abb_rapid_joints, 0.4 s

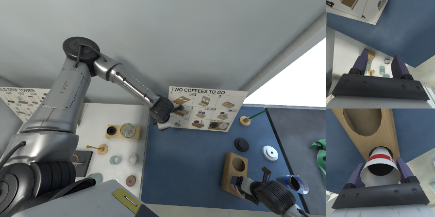R joints 49 77 -84 129 60 -70 59, 315 -353 882, 0 0 -100, -4 -100 0, 74. L joints 92 37 -112 130 78 -73 52, 363 126 978, 0 0 -100, -68 -74 0, 60. Torso joints 394. Base. Camera 213 32 1522, 38 22 -90, 51 -86 0
T_ROB_R: MoveAbsJ [49.1,76.9,-84.0,129.3,60.1,-70.4,59.5], vmax, fine, tool0;
T_ROB_R: g_MoveTo 73.7;
T_ROB_L: MoveAbsJ [92.5,37.0,-112.4,130.0,77.7,-72.8,51.8], vmax, fine, tool0;
T_ROB_L: g_MoveTo 59.7;
Set_torso [394.0];
Set_base [0.0,0.0,0.0];

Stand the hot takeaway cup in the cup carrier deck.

T_ROB_R: MoveAbsJ [46.6,75.0,-85.1,126.3,57.3,-67.8,59.7], vmax, fine, tool0;
T_ROB_R: g_MoveTo 87.7;
